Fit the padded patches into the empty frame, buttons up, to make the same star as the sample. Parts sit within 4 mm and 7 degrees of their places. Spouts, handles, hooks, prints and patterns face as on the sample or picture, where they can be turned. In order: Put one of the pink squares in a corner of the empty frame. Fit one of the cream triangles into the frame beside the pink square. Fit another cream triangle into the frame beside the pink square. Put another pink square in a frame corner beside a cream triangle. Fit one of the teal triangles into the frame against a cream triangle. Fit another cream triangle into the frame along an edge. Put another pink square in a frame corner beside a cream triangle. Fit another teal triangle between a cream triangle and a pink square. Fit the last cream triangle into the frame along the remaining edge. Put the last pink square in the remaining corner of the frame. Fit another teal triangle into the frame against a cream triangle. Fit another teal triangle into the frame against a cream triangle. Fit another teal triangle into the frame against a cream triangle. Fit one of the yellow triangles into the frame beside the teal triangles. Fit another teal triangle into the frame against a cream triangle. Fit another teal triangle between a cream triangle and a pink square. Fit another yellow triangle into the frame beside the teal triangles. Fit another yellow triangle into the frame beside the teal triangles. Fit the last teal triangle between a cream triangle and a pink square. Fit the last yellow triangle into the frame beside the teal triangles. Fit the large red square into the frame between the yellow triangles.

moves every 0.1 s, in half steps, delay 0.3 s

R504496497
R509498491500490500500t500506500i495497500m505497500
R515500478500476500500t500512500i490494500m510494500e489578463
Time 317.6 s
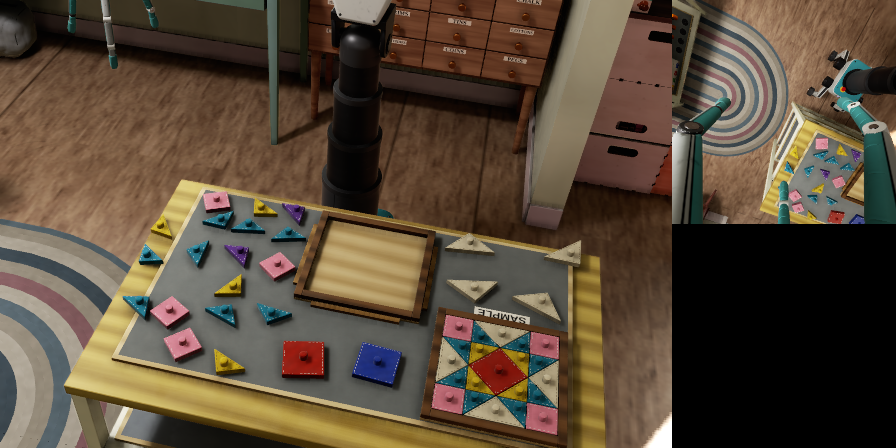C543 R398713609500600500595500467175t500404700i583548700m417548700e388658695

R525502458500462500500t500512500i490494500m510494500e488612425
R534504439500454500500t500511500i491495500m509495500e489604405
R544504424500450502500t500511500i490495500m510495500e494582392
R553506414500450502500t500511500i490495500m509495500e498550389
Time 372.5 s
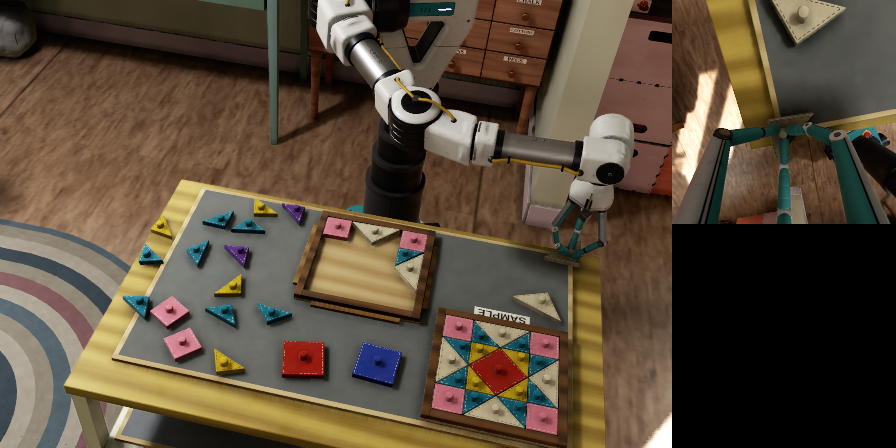C543 R637786537500600500443500582009t500488699i508505699m491506699e549717554

R446436501500482500500t500508498i489494496m512492496
R409438496500478500500m512492495
R379452498500476500500
R358468496500476500500t500509497
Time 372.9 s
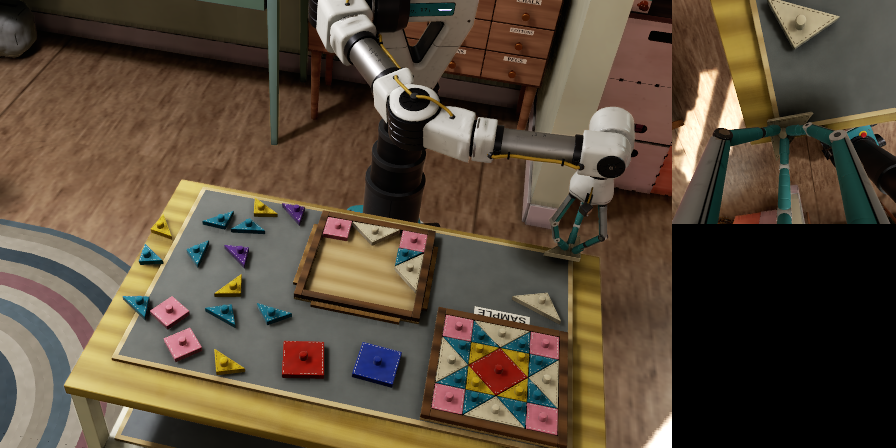C543 R635781537500600500440500580009t500487699i508505699m491506699e548715553

R350484498500476502500t500510496i488493495m513491494
R348492496500476502500t500511496i486493494m515490494
R348496496500476502500t500512496i484492494m517489493
R348498496502476502500t500513496i483491493m517489492
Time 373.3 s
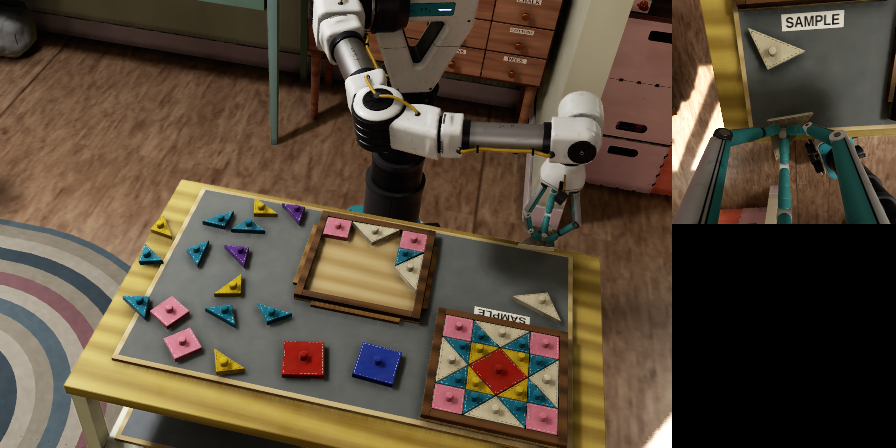C543 R617774536501600500430501572010t500487699i508505699m491506699e531713548

R348498498502476502500
R350498498502476502500i484491493
R350498498500476502500t500509497i489494496m512492495
R350498498500476502500
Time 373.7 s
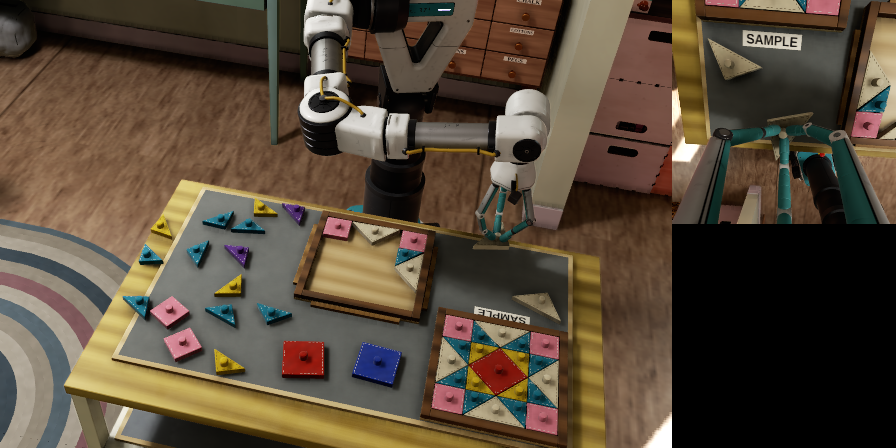C543 R592774535500600500422501562009t500488699i508505699m491506699e508713546

R350498498500476502500
R350498498500476502500
R350498496500474502500
R350498496500474502500
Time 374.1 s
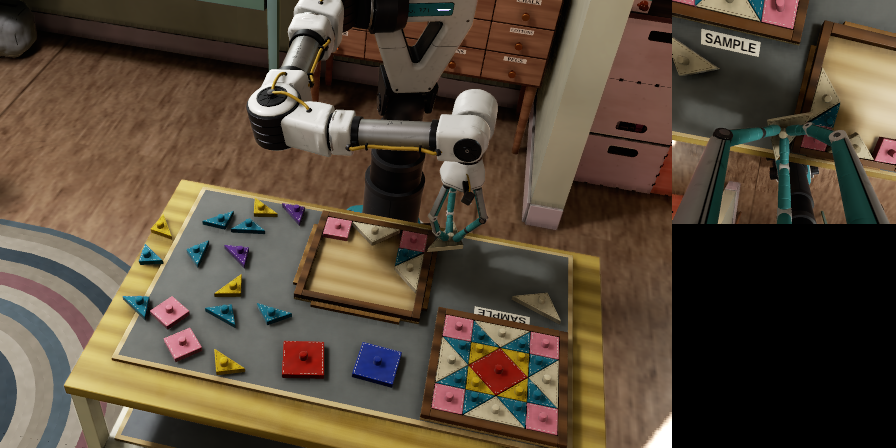C543 R568774534500600500414500551009t500487699i508505699m491506699e485714549

R350498496500476500500
R350500496502476500500
R350504498502476502500
R354510497500476502500
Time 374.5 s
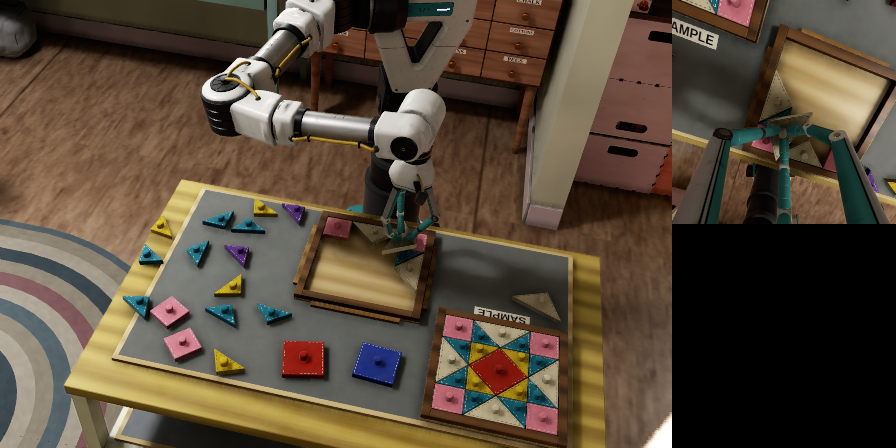C543 R544774533500600500408500539009t500487699i508505699m491506699e463714558

R373516499500476502500
R401522499500476502500
R437524500500478502500
R468522500
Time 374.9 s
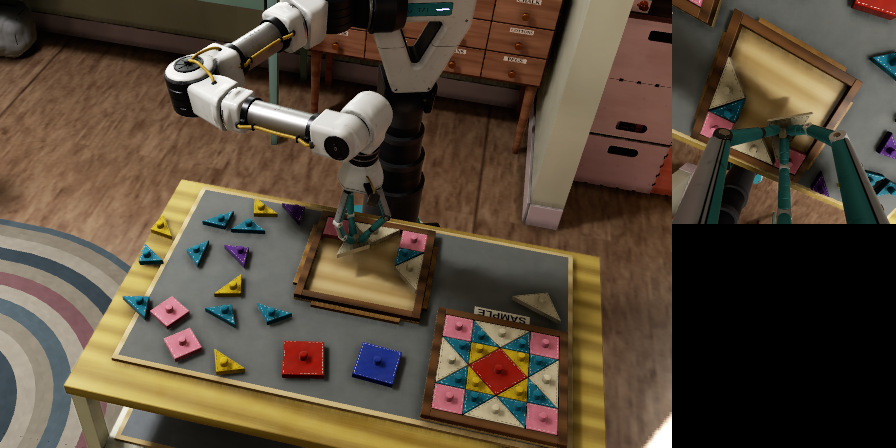C543 R521775532500600500403500526009t500487699i508505699m491506699e445713571

R488516502
hold
R502502502
hold
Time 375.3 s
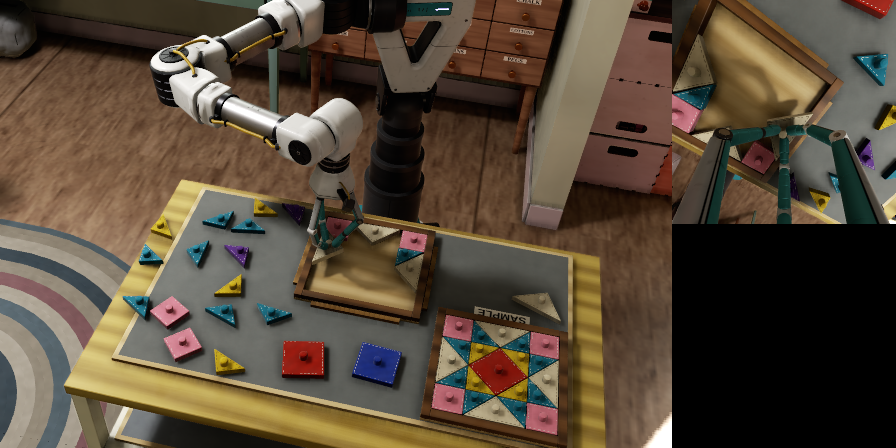C543 R510779531500600500401500516009t500487699i508505699m491506699e437714580

hold
hold
hold
R504496501
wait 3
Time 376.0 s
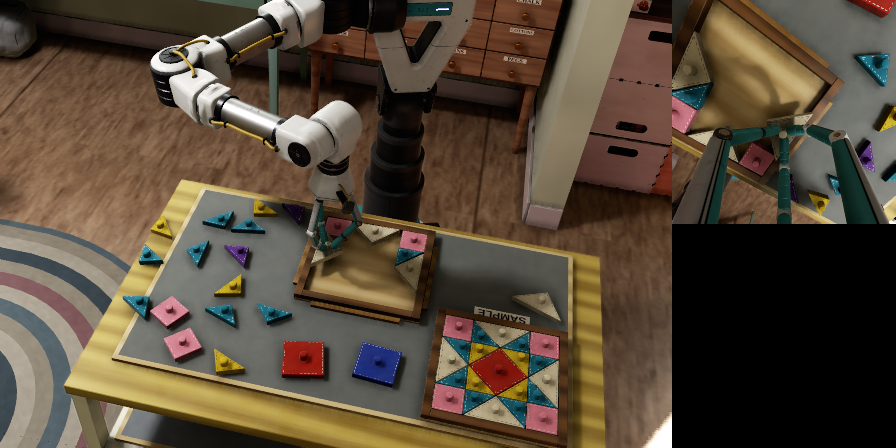C543 R510780531499600500401499515009t500487699i508505699m491506699e437714580

hold
R503508504498498500500
R503518504498498502500
R501524504
R501522504500498502500
R501514506
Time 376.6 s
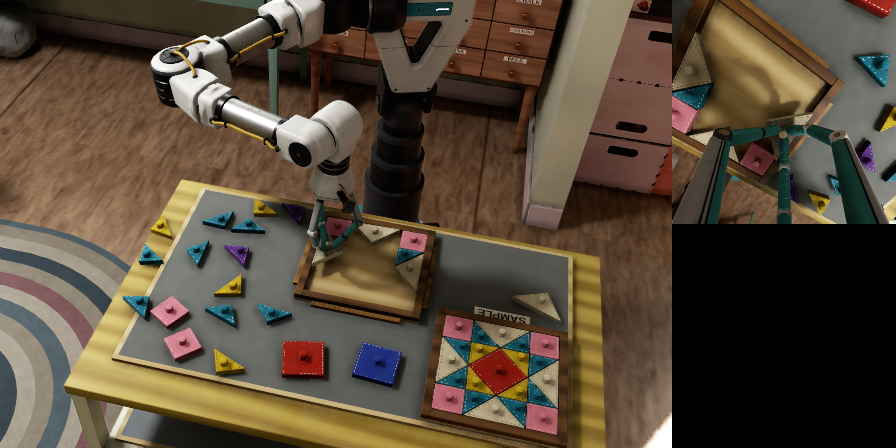C543 R510780531499600500401499515009t500487699i508505699m491506699e437714580

R499508506
R499504506i488495495
hold
R501502504
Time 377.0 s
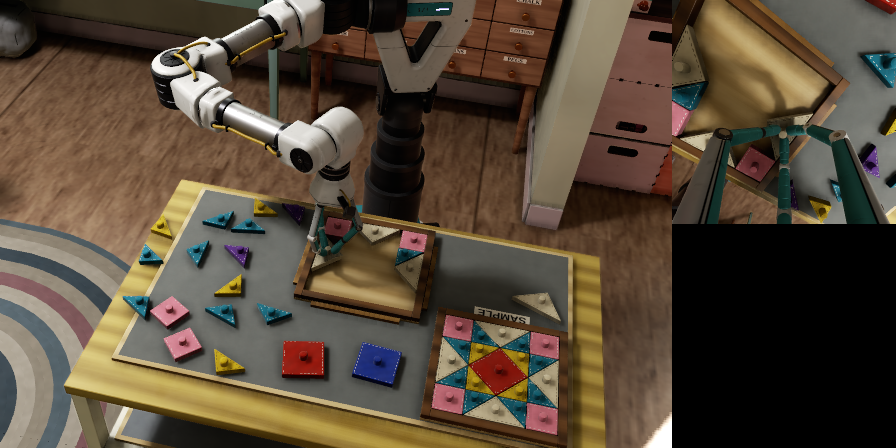C543 R510783532498600500401498514009t500487699i508505699m491506699e437715580

hold
Rm513491494
hold
hold
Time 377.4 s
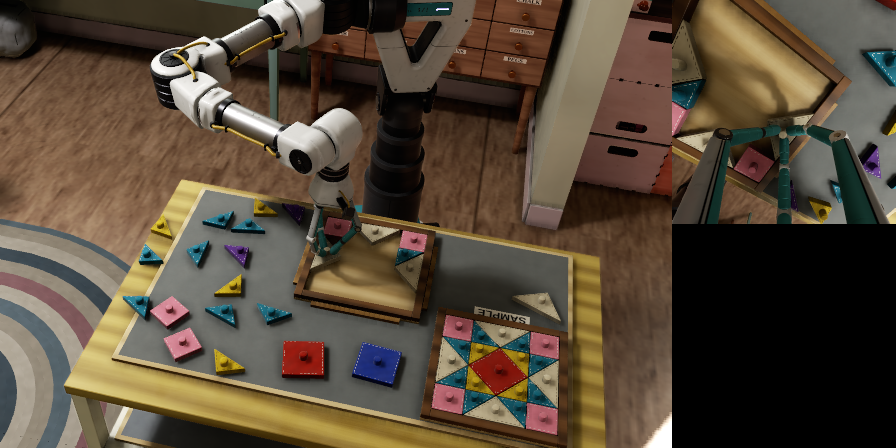C543 R509784532498600500401498514009t500487699i508505699m490506699e437716581

Rt500504499i494497498m507496498
Rt500501500i500500501m500500501
Rt500499500i501501500m499501500
Rt500498500i501501500m498501500
Ri502501499
Rt500497500i502501500m497501500
Ri503502500m497502500
Ri502501500m496502500
Ri501501500
Rt500499500
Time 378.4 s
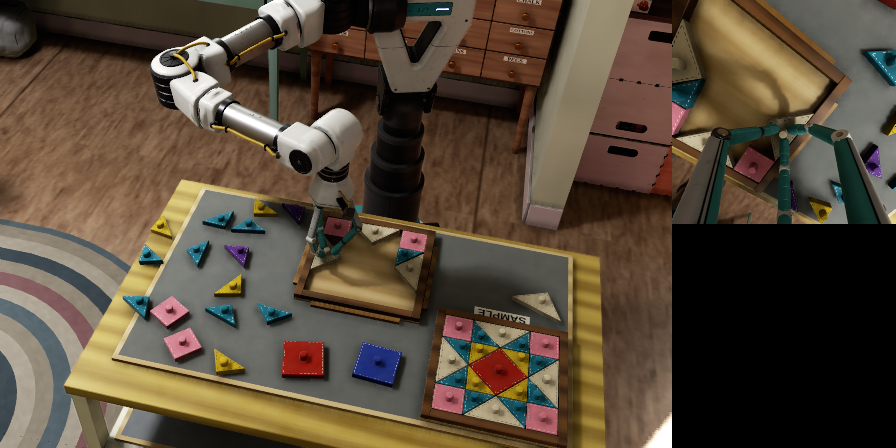C543 R509785532498600500401498514016t500484699i511507699m488507699e437716581

R502492502m500500501
R502480502t500499500m501500500
R489466493
R465454482500498500500t500501500i502501500m499500500
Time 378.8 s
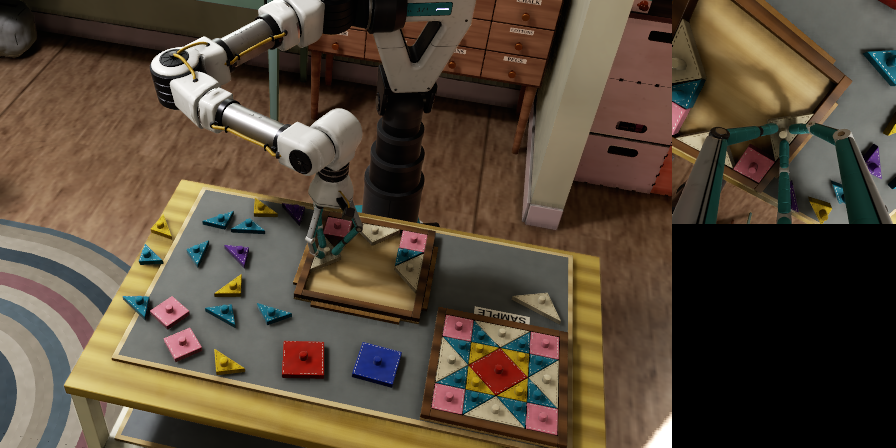C543 R509785532498600500401498514020t500483699i512508699m485509699e437716581

R433454466500496500500t500501500i503501500
R403460452500494498500
R386472442500494498500t500499500
R375482438500494500500
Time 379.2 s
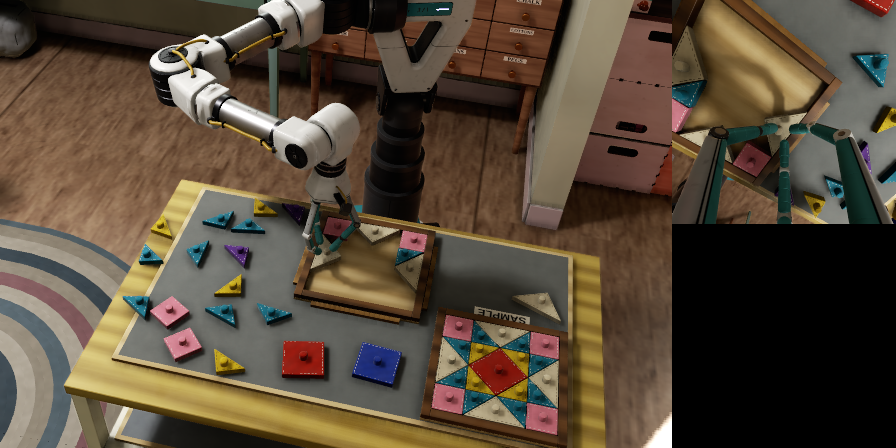C543 R505779530498600500401498513021t500483699i514509699m485509700e435714582

R373490436500494500500
R371494436498492500500
R371496436
R371498436498494500500e493490509
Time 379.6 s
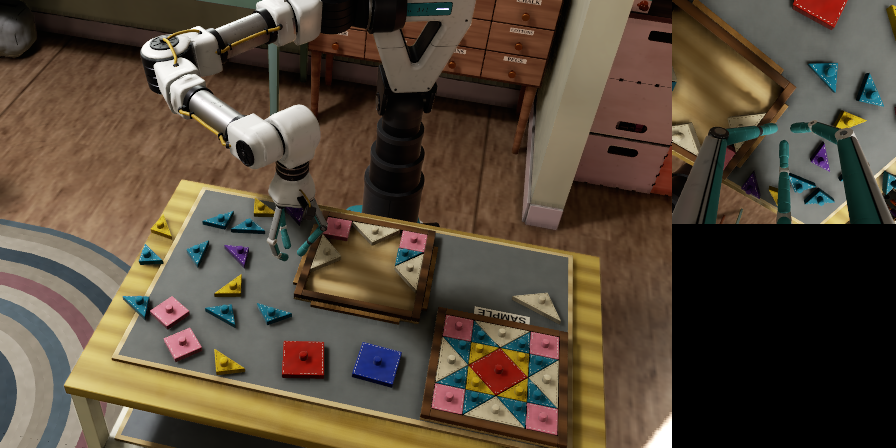C543 R487776520500600501400500510023t500482699i515509699m485509700e431712588

R373498436498494502500
R373498436498494502500
R373496436498494500500
R373498438500494500500
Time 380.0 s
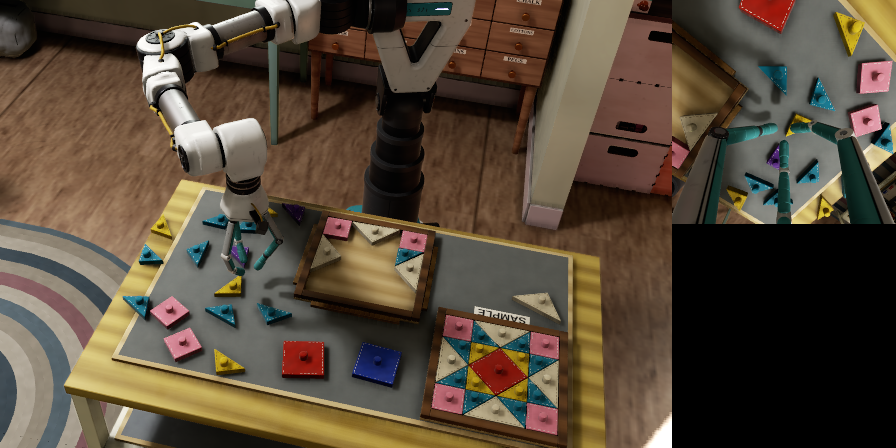C543 R468776511500600500400500506023t500482699i515509699m485509700e429711590

R384498443498494500500
R403500452498492502500
R429500465498494502500
R455502478
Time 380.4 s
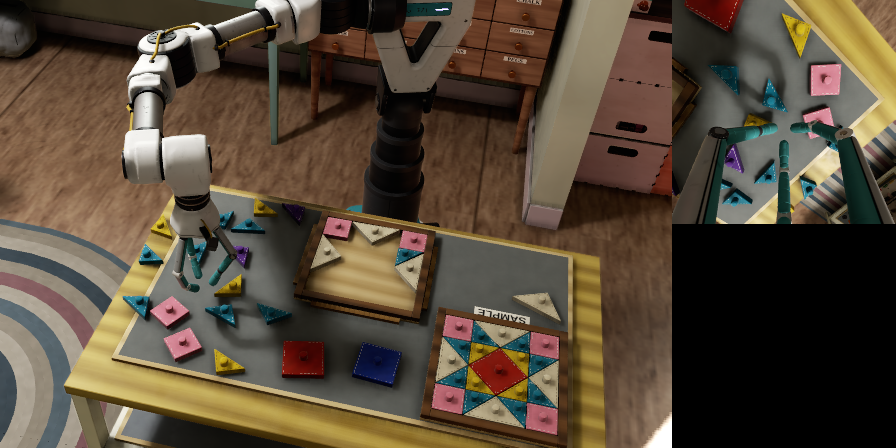C543 R448776500501600501400501503023t500482699i515509699m485509700e430710588

R474502489
hold
R496498501
hold
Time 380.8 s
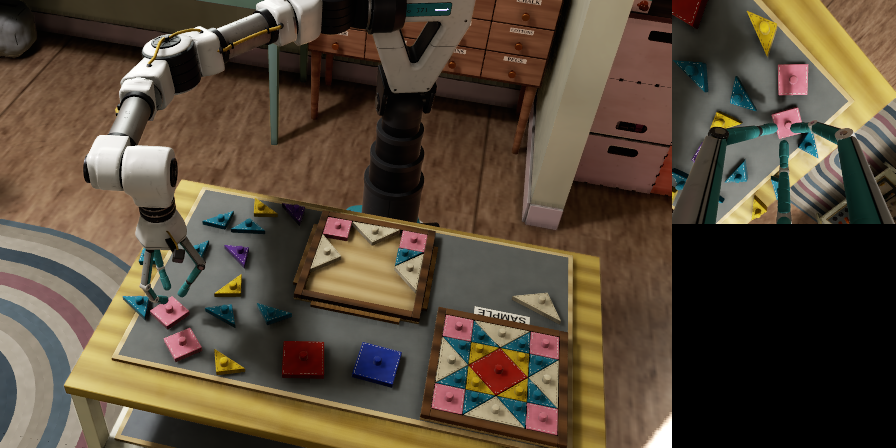C543 R436776494501600500400501500023t500482699i515509699m485509700e433710584

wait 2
R503516504
R502534502500498500500
R502546502
R502544502
